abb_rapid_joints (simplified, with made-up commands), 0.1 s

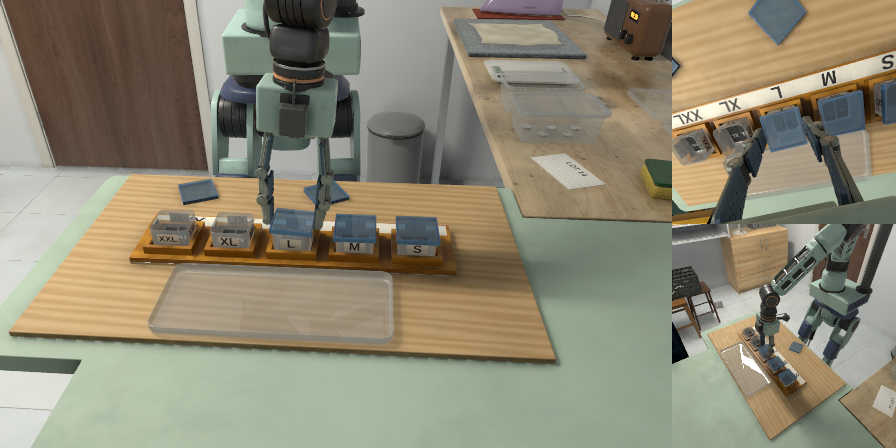R joints -42 47 -44 104 40 42 -17, 531 60 81, 6 -7 -100, 8 99 -7, 58. Torso joints 395. Base. Camera 1174 122 492, -83 0 -56, 0 100 0
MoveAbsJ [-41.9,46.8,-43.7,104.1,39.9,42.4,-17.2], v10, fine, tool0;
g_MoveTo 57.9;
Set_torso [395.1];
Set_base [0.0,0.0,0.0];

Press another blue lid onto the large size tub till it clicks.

MoveAbsJ [-37.2,47.3,-41.2,101.3,40.9,46.6,-19.6], v200, fine, tool0;
g_MoveTo 47.1;
Set_base [-0.2,-0.2,0.0];
